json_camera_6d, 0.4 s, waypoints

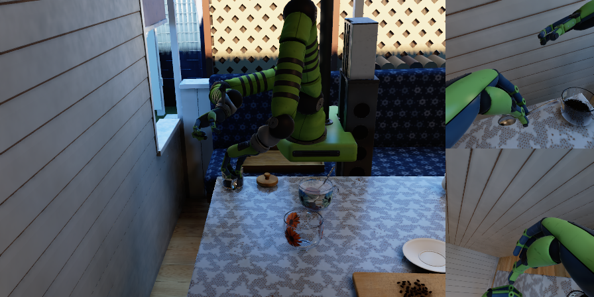R -40 -55 1489, 12 51 -85, -95 31 5, 33, tips 14 17 147, 23 65 144, 6 65 144. L 47 87 1422, -8 76 64, 100 9 2, 0, tips 14 -32 146, 22 -46 144, 6 -46 144. Camera 724, -5 -93 -37
{"right": {"position": [-0.040, -0.055, 1.489], "rotation": [-0.293, -0.804, -0.518, -0.948, 0.314, 0.050], "gripper": 0.033, "thumb": [0.014, 0.017, 0.147], "index": [0.023, 0.065, 0.144], "middle": [0.006, 0.065, 0.144]}, "left": {"position": [0.047, 0.087, 1.422], "rotation": [0.042, -0.642, 0.766, 0.996, 0.085, 0.017], "gripper": 0.000, "thumb": [0.014, -0.032, 0.146], "index": [0.022, -0.046, 0.144], "middle": [0.006, -0.046, 0.144]}}

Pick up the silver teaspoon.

{"right": {"position": [-0.040, -0.055, 1.488], "rotation": [-0.294, -0.803, -0.518, -0.947, 0.316, 0.047], "gripper": 0.034, "thumb": [0.014, 0.018, 0.147], "index": [0.023, 0.065, 0.143], "middle": [0.006, 0.065, 0.144]}, "left": {"position": [0.027, 0.066, 1.399], "rotation": [-0.248, -0.850, 0.465, 0.931, -0.076, 0.358], "gripper": 0.000, "thumb": [0.016, -0.045, 0.145], "index": [0.021, -0.038, 0.140], "middle": [0.006, -0.042, 0.142]}}
